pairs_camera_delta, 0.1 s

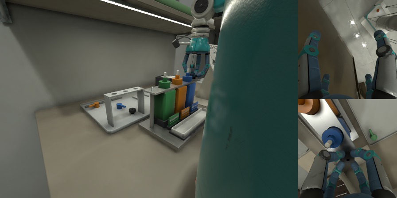R 178 -99 472, -1 94 34, 55 -28 79, 20, tips 0 -16 122, 18 0 123, 0 18 123, -16 0 122. L -445 51 -293, 0 94 35, 51 -30 81, 126, tips 0 73 123, 73 0 123, 0 -73 123, -73 0 123. Base. Head -60 20. Camera 223, 0 -94 -35

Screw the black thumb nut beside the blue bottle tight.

R: position x=+0 y=-1 z=+0 rotation rx=+0.0 ry=+25.8 rz=+9.6 grip=-14 thumb thumb_x=+0 thumb_y=+14 thumb_z=-8 index index_x=-22 index_y=+0 index_z=-12 middle middle_x=+0 middle_y=-23 middle_z=-13 ring ring_x=+21 ring_y=+0 ring_z=-12 | L: position x=+0 y=+0 z=+0 | base forward=+0 left=+0 turn_left=+0.0
